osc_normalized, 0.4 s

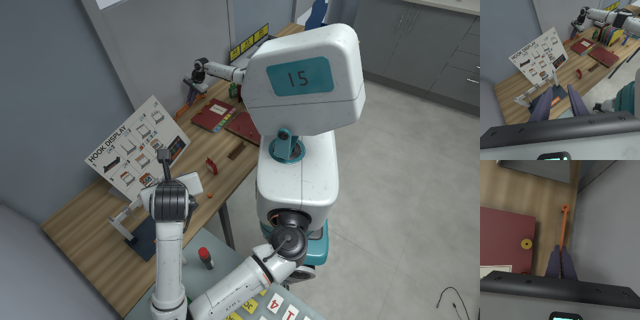R 601 -610 59, 41 8 -91, 83 -44 34, 5. L 373 115 416, 35 -61 -71, -87 -50 0, 38. Base. Camera 106 470 1012, 13 -59 -79, -99 -15 -5

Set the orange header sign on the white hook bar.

[-0.035, 0.023, 0.289, 0.006, 0.005, 0.000, 1.00, 0.000, 0.000, 0.000, 0.000, 0.000, 0.000, 0.40, 0.000, 0.000, 0.000]
